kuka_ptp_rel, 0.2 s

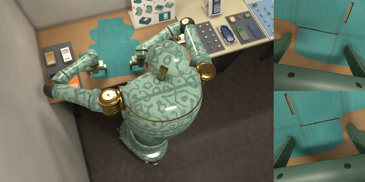R joints 99 14 -115 111 -123 77 -94, 381 -20 814, 1 3 -100, -15 -99 -3, 100. L joints 81 59 -92 117 100 -90 77, 422 259 815, 0 -5 -100, -15 -99 5, 101. Torso joints 276. Base. Camera -214 252 2046, 32 -15 -93, -32 -95 4

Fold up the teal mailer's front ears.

R: PTP_REL {A1 -0.01, A2 -0.99, A3 0.35, A4 -0.81, A5 0.36, A6 0.26, A7 -0.02}
R: GRIP(100.0)
L: PTP_REL {A1 0.11, A2 -0.65, A3 -0.13, A4 0.39, A5 -0.11, A6 -0.27, A7 1.16}
L: GRIP(101.0)
